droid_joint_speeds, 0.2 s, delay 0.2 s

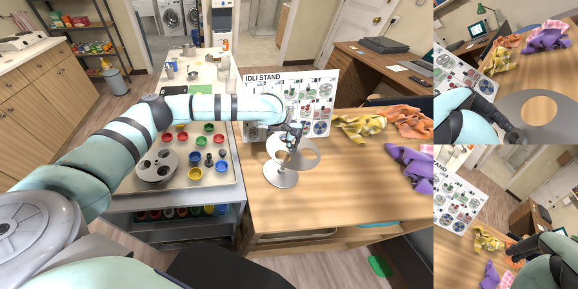R joints 15 138 13 92 156 -86 41, 393 -368 529, 0 0 -100, 100 0 0, 81, tips 13 -10 103, 18 89 104, 3 89 105. L joints 79 32 -69 88 82 -59 68, 520 -70 168, -16 -29 -94, -87 50 -1, 9, tips 14 -23 104, 13 -52 106, 6 -38 53. Torso joints 308. Base. Head 22 45. Camera 101 28 576, 61 26 -75, 37 -93 -3

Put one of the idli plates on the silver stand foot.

[0.00, 0.00, 0.00, 0.00, 0.00, 0.00, 0.00, 0.00, 0.000, 0.000, 0.000, 0.000, 0.000, 0.000, 0.000, 0.000, 0.000, -0.03, -0.02, -0.01, -0.01, -0.04, 0.02, -0.01, 1.00, 0.000, 0.000, 0.000, 0.000, 0.000, 0.000, 0.000, 0.000, 0.000, 0.000, 0.000, 0.000, 0.00, 0.00, 0.00]
